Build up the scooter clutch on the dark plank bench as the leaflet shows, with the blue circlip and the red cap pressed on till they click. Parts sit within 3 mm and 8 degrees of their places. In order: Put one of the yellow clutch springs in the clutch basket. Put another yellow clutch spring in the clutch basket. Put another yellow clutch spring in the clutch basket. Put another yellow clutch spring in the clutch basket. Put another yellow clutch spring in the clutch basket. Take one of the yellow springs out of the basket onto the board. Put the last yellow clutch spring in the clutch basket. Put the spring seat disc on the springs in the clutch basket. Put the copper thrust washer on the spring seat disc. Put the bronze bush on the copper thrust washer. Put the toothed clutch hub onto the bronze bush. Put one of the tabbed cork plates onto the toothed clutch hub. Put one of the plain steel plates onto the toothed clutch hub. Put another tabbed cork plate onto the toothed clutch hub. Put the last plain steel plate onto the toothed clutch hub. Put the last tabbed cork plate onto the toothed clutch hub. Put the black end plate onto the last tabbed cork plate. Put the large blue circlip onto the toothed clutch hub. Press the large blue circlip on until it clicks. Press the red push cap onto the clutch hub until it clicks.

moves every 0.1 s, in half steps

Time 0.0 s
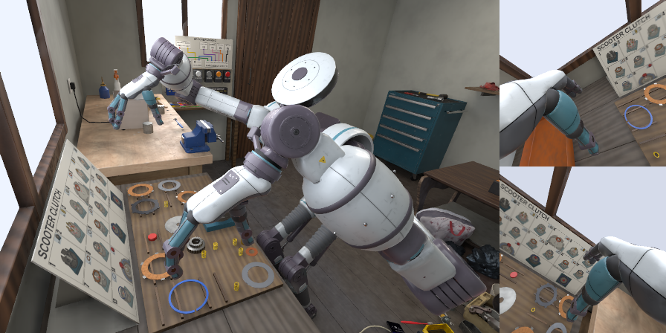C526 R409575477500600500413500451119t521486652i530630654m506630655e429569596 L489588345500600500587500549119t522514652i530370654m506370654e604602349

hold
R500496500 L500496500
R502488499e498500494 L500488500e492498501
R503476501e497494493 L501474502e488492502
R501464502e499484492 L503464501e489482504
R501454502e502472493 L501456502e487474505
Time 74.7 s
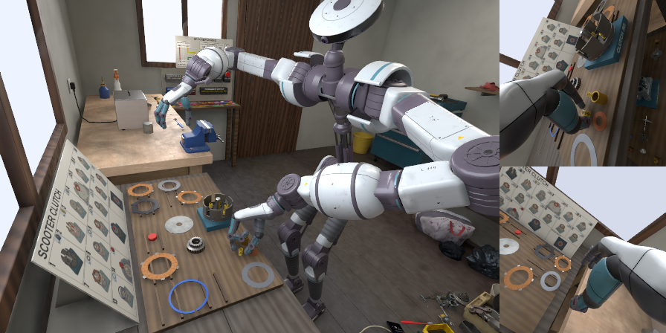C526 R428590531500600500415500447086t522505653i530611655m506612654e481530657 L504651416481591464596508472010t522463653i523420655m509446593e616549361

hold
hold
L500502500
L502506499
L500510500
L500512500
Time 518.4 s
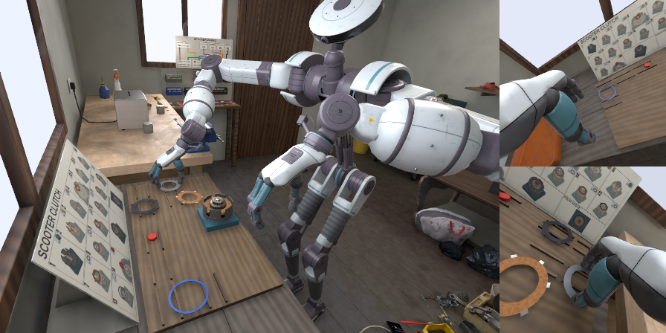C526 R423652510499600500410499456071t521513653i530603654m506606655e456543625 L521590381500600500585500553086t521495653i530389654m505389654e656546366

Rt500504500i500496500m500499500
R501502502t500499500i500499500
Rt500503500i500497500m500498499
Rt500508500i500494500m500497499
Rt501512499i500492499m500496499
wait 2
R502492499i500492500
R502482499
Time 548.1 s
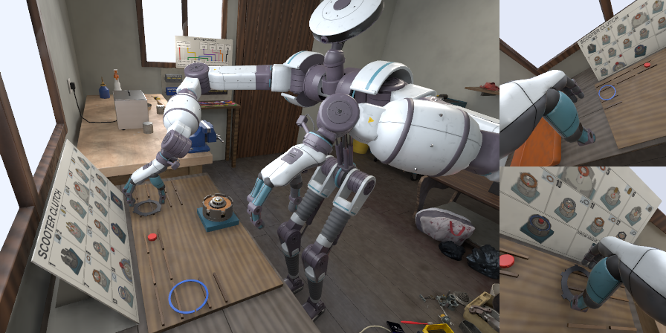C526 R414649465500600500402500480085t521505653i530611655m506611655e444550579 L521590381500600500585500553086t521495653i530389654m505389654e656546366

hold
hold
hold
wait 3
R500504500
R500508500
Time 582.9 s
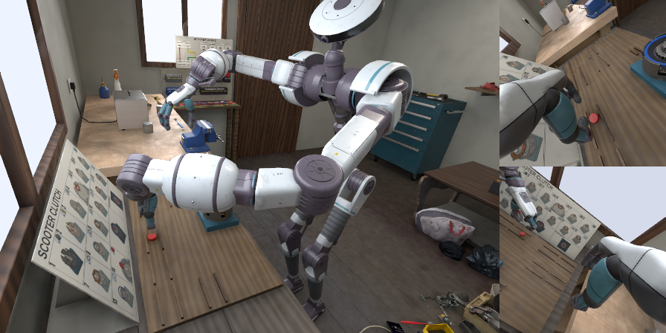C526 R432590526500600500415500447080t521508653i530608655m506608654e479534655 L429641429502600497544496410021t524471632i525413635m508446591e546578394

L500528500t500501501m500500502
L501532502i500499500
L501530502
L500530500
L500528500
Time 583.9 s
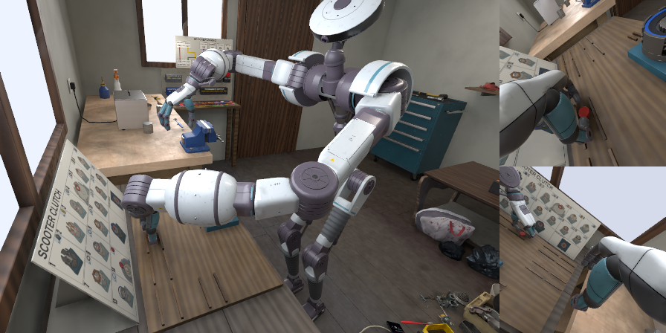C526 R432590526500600500415500447080t521508653i530608655m506608654e479534655 L429655429502600497544497410023t524472633i525411635m508446593e546585398

hold
hold
hold
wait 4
L501502497
L500502496
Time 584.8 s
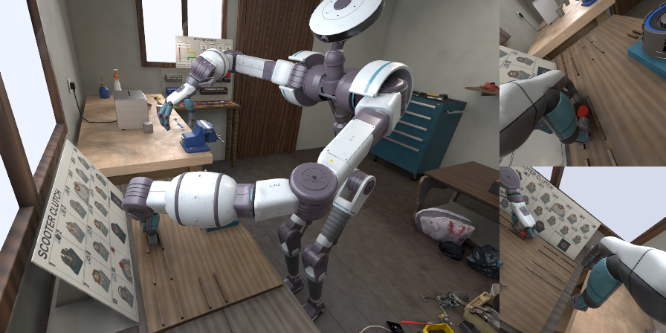C526 R432590526500600500415500447080t521508653i530608655m506608654e479534655 L429656429502600497544497410023t524472633i525411635m508446593e546586398

L500506496
L501510497
L502512499
L500512500e498498501
L500500500
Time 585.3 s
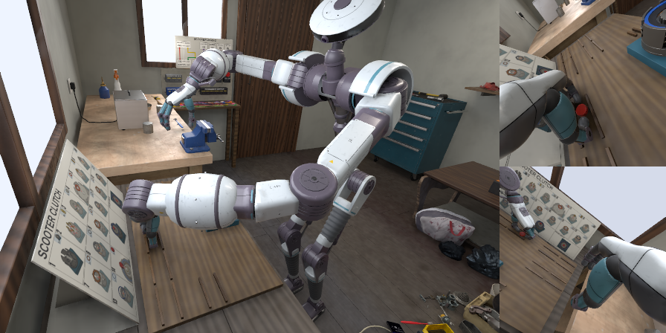C526 R432590526500600500415500447080t521508653i530608655m506608654e479534655 L429658428502600497544497410023t524472633i525412635m508446593e546586398

hold
hold
hold
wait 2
Lt500497500i500503500
Lt500493500i501506500
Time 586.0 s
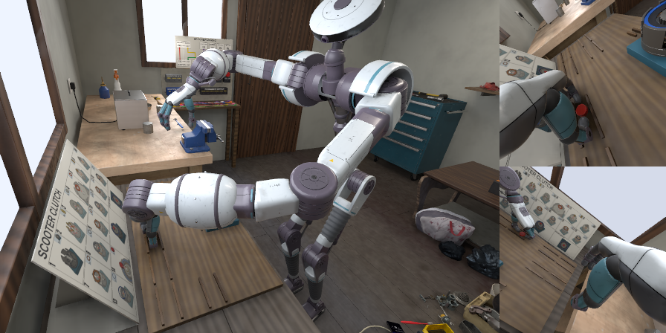C526 R432590526500600500415500447080t521508653i530608655m506608654e479534655 L429658428502600497544497410023t524472633i525412635m508446593e546586398

Lt500490500i501509500
Lt500492500i501505500
Li501505500
Lt500505499i500501499m500500499
Lt500503498i500504498m500500496
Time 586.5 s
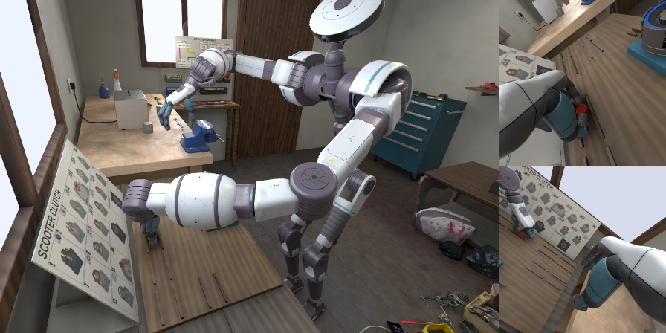C526 R432590526500600500415500447080t521508653i530608655m506608654e479534655 L429658428502600497544497410011t524464634i526419635m508446593e546586398

Lt501498497i501506497
L500502500t500494498i501507498m500500496
Lt500494499i501506499m500500496
L500502500i501507498m500500496
Lt500494499i501508498m500500496
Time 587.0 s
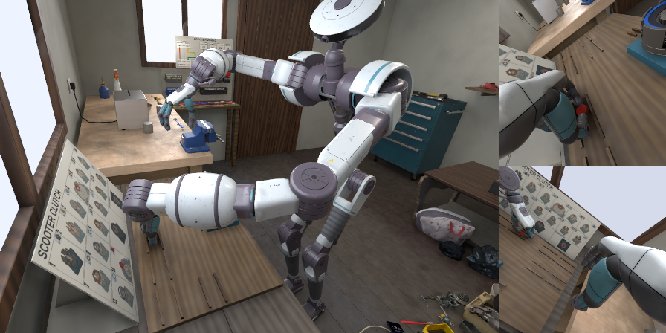C526 R432590526500600500415500447080t521508653i530608655m506608654e479534655 L429658428502600497544497410010t524465632i526422635m508446587e546586398

Li501508497m500500496
Lm500500496
hold
Lm500499497
hold
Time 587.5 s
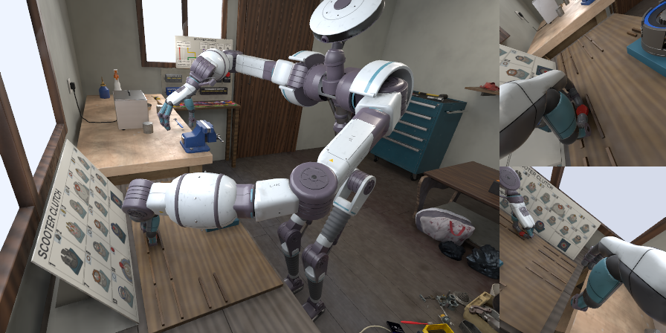C526 R432590526500600500415500447080t521508653i530608655m506608654e479534655 L429658428502600497544496410010t524464633i526422635m508445581e545585398

L500498500
L500486500
L503470501
L508452504
L525444514500496500500
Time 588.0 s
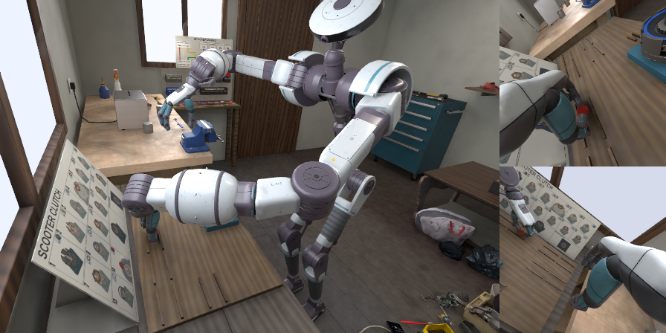C526 R432590526500600500415500447080t521508653i530608655m506608654e479534655 L430652428502600497544496410010t524465633i526423635m508445579e547584396

L547448529497488499500t500495498i501506497m500500499
L569458540497480497500t500496498e566482443
L580462547496476495500e568480442
L582462548499476496500i501505497e566480449
L584466552499476496500i501505498
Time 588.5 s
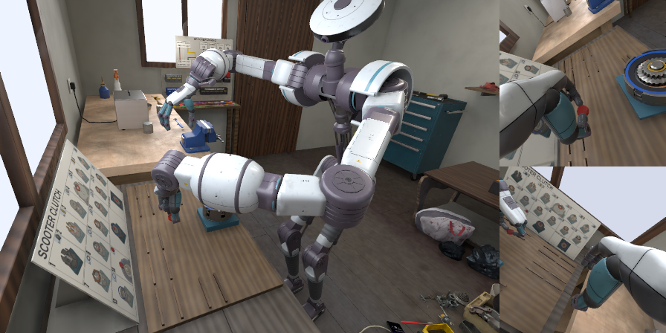C526 R432590526500600500415500447080t521508653i530608655m506608654e479534655 L446641438505600494558492419010t524465633i526423635m508445578e562579383

L581462551499476496500
L584464552498476494500
L583464550496476495500
L582462548496476495500e540478474
L578466548499478496500e533480479
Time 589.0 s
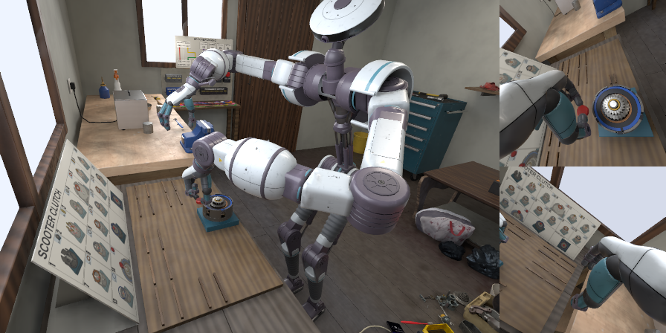C526 R432590526500600499415500447080t521508653i530608655m506608654e479534655 L467632451509599491574487433010t524464633i526423635m508445578e575575375

L569468542499480496500
L558476536499484496500
L541482525499488496500
L525490514
L510496505499498498500
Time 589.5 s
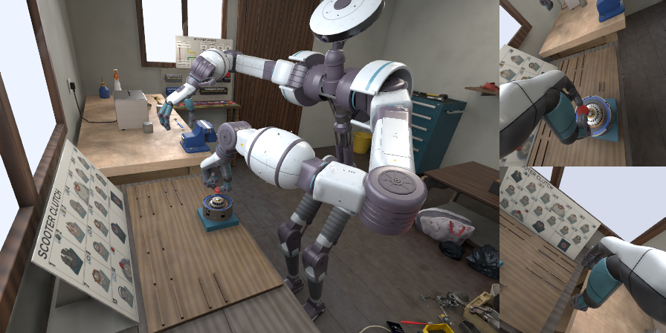C526 R432590526500600499415500447080t521508653i530608655m506608654e479534655 L481626458512599491581485444010t524464633i526423635m508445578e580573372

hold
hold
hold
hold
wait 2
L497516503
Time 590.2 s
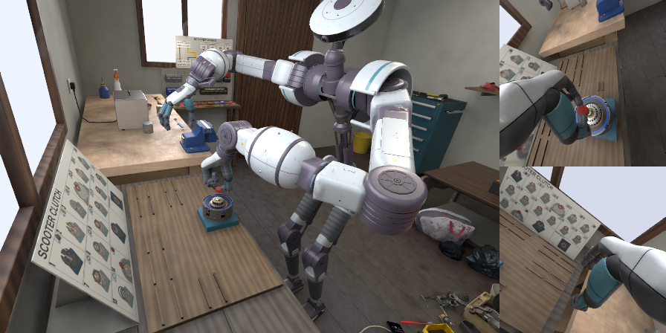C526 R432590526500600500415500447080t521508653i530608655m506608654e479534655 L481626458513599491581485444010t524464633i526423635m508445578e580573372

L496532506
L498536505
L498526501
L500514500
hold
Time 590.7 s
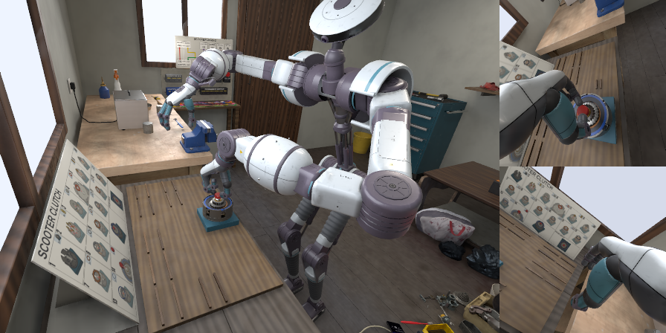C526 R432590526500600500415500447080t521508653i530608655m506608654e479534655 L480632459513599491581484444010t524464633i526423635m508445578e580576373

hold
hold
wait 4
L499502498
L499506498
L499508498
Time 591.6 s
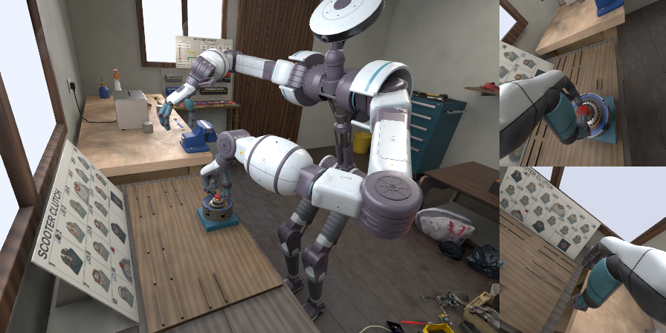C526 R432590526500600500415500447080t521508653i530608655m506608654e479534655 L480633459513599491581484444010t524464633i526423635m508445578e580577373

L500510500
L500510500
L500510500
L500500500
L500496500
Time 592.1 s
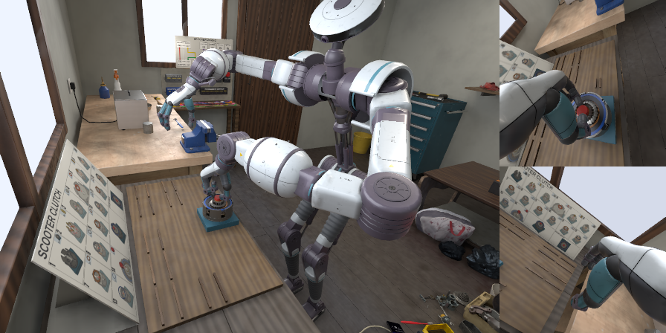C526 R432590526500600500415500447080t521508653i530608655m506608654e479534655 L480634459513599491581484444010t524464633i526423635m508445578e580577374

hold
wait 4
L500504500
L502510499
L502514499
L504516499t501497499i501506497
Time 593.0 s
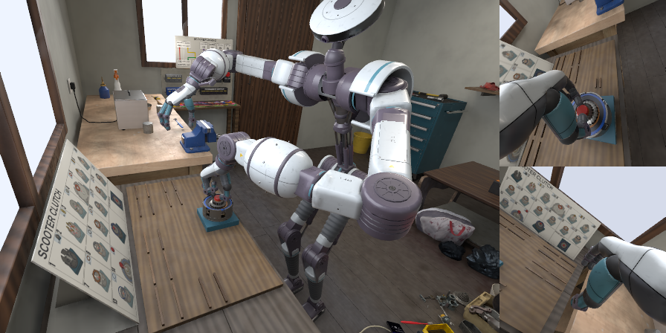C526 R432590526500600500415500447080t521508653i530608655m506608654e479534655 L480635459512599491581485444010t524464633i526422635m508445578e580578374

L504516499t501495499i501507497
L504514499t501494498i501509496
Lt501492498i502510496
L504516499i502511496
hold
L504514499
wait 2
L504512499
L504508499
L504504499
L504498499
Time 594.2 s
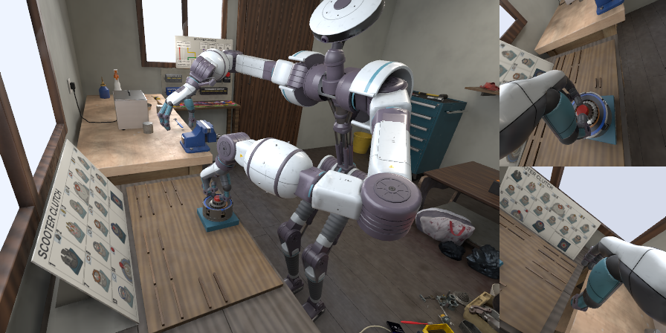C526 R432590526500600500415500447080t521508653i530608655m506608654e479534655 L480635459513599491581485444010t524464633i526422635m508445578e581578374

L504494499
L504490499t501493497i502509496
L502488499t500494497i501508496
L502488499t500496497i501508496
Lt501497498i501507497
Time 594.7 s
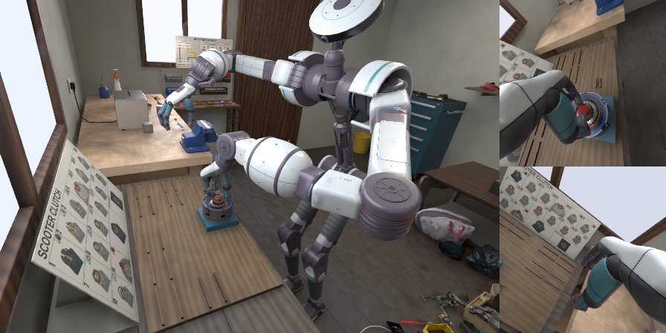C526 R432590526500600500415500447080t521508653i530608655m506608654e479534655 L480634459513599491581484444010t524463633i526422636m508445578e580578374

Lt500498498i501506497
Lt500501502i500500499m500501510
L502500499
Lm500500508
L500500500m500500507
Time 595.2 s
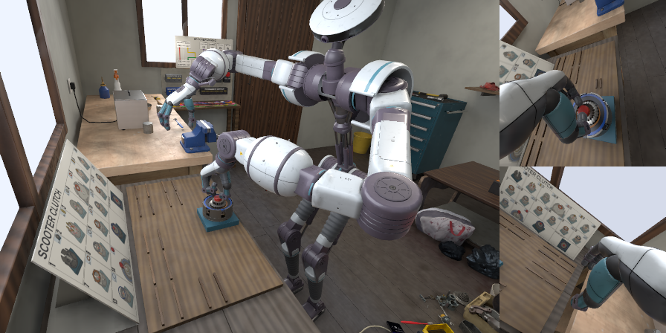C526 R432590526500600500415500447080t521508653i530608655m506608654e479534655 L480633459513599491581484444008t524462633i526421635m508446588e580577374

hold
Lt500502500i500499500m500500503
Lt500505500i500495500
Lt500509501i499492500
hold
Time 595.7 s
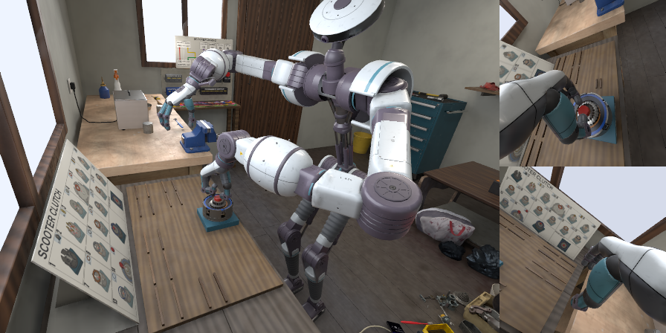C526 R432590526500600500415500447080t521508653i530608655m506608654e479534655 L480633459513599491581484444012t524465633i526418635m508446593e580577374

Lt500504500
hold
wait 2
L501478497t500503500i500497500
L507454491t500506500i499494500
L521440464t497509506i498491506
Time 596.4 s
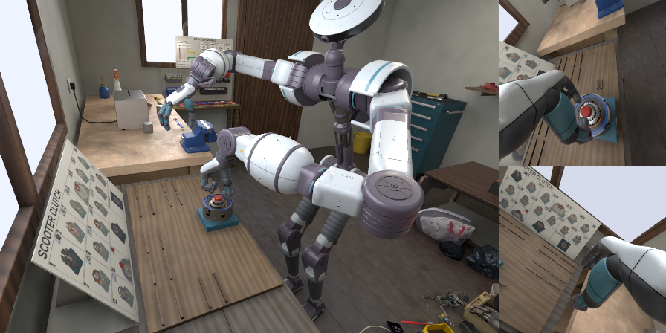C526 R432590526500600500415500447080t521508653i530608655m506608654e479534655 L481629458512599491581485444024t524473633i525411635m508446593e581575373

L536448437t495510512i497490511
L545452415t497511516i497490516
L548456407t500508512e586456468
L550458404e589456471
L550458404t501502502i500500501e589458475
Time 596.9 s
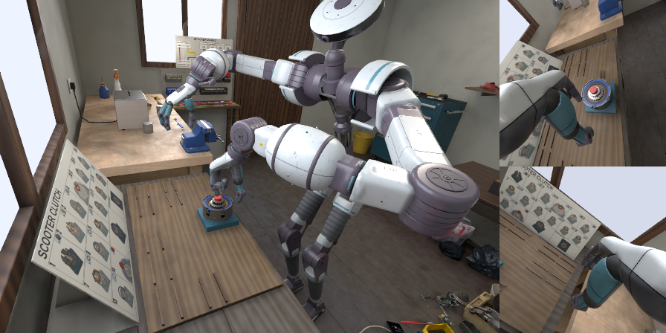C526 R432590526500600499415499447080t521508653i530608655m506608654e479534655 L492616438512599491581485444046t521488651i521397653m508446593e600565365

L550462406e587464482
L548458405t499500500
L550458404t500499500
L550462406501498497500t500499500
L546464412
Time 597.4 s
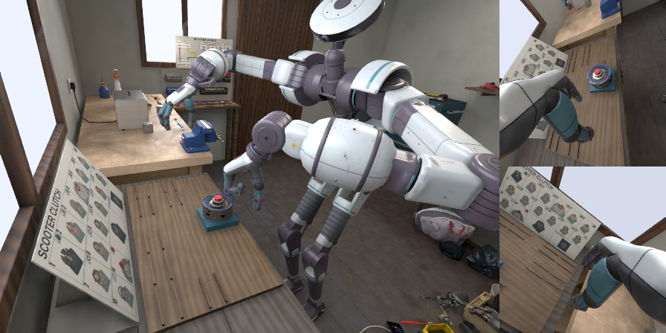C526 R432590526500600499415500447080t521508653i530608655m506608654e479534655 L504606414512599491581485444045t521487652i521397653m508446593e623557362

L539466421
L529476442
L519482461t500501500
L510492481
hold
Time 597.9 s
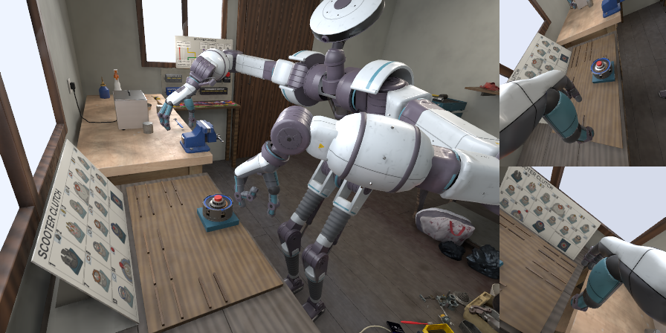C526 R432590526500600500415500447080t521508653i530608655m506608654e479534655 L511600401512599492582485444045t521487652i521397653m508446593e633553362

hold
hold
hold
hold
hold
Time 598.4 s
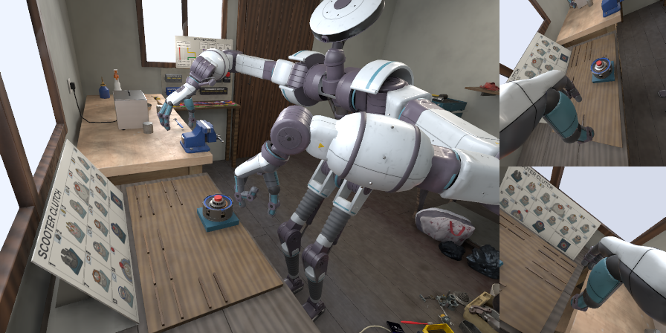C526 R432590526500600500415500447080t521508653i530608655m506608654e479534655 L511600401513599491581485444046t521488652i521397653m508446593e633553362

hold
hold
hold
hold
hold
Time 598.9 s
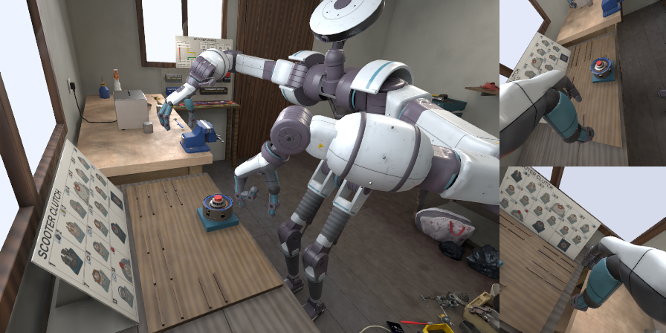C526 R432590526500600500415500447080t521508653i530608655m506608654e479534655 L511600401513599491581484444046t521488652i521397653m508446593e633553362

done
